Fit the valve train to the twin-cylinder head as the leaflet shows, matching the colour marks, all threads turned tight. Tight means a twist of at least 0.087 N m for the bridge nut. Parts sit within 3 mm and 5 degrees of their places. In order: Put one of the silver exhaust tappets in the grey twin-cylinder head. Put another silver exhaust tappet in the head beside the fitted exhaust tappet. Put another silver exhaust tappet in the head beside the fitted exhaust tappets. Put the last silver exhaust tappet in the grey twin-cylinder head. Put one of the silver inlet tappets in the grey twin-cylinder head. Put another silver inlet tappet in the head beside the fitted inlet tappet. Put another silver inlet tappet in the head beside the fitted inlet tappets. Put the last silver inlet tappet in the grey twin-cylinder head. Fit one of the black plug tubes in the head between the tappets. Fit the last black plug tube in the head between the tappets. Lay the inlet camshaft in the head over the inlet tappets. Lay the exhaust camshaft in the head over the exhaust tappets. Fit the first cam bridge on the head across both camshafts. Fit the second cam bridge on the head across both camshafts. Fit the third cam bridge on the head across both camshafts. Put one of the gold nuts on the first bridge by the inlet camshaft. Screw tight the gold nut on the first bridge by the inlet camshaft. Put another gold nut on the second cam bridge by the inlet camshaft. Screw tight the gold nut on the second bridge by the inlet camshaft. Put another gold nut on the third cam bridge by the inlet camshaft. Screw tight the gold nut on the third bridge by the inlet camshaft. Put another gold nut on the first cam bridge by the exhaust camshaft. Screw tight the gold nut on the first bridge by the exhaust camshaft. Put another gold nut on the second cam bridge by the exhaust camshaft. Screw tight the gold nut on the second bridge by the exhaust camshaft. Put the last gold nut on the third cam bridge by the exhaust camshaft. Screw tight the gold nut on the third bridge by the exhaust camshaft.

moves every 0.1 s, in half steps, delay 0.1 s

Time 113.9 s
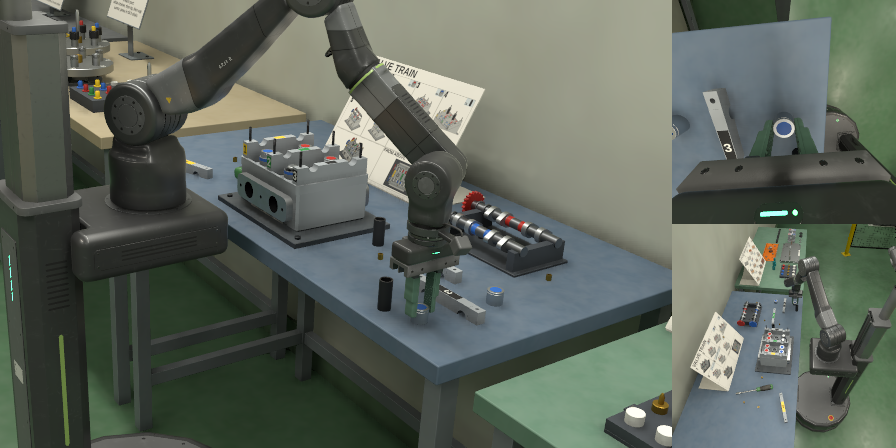C521 R546669589500600500418500443029e497543629

R495430537
R494428561
R492434578
R487442589
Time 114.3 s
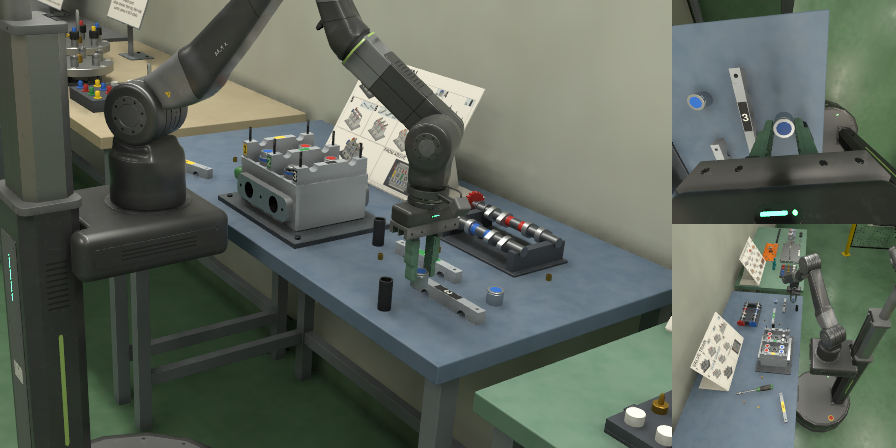C521 R545654601500600500418500443029e489531639

R483448592
R479452594
R476456594
R473460595
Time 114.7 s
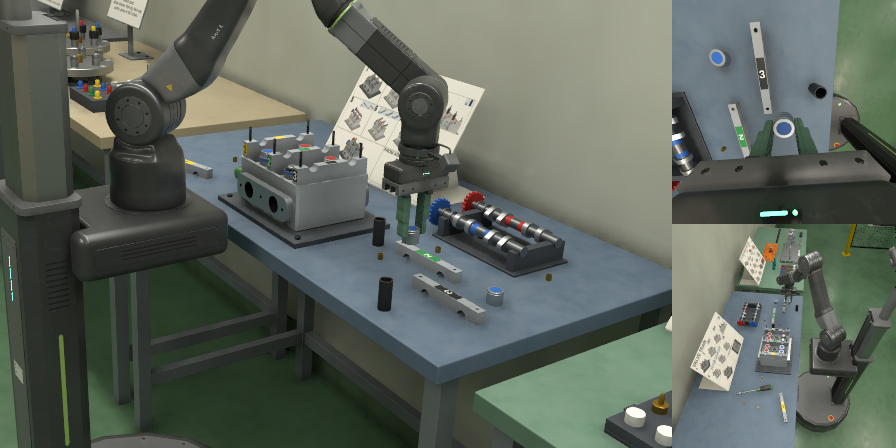C521 R541644621500600500418500443029e480521651

R469462594
R463464596
R459468595
R456470593
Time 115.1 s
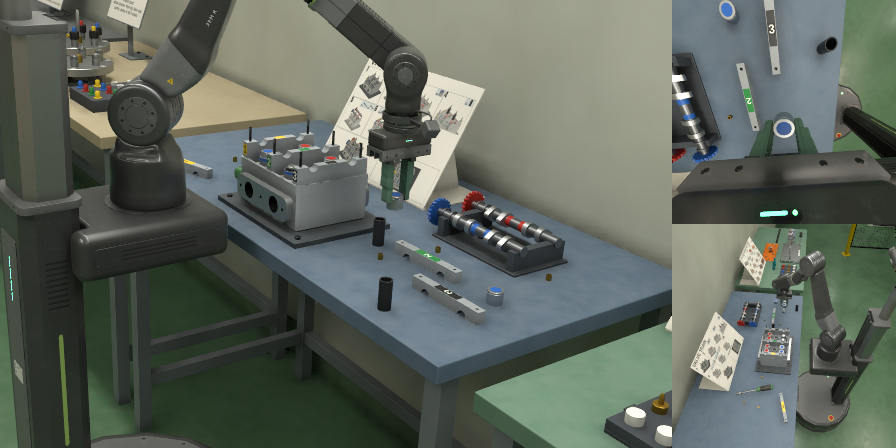C521 R535637639500600500418500443029e473515659

R452472591
R448474590
R445476588
R439480585
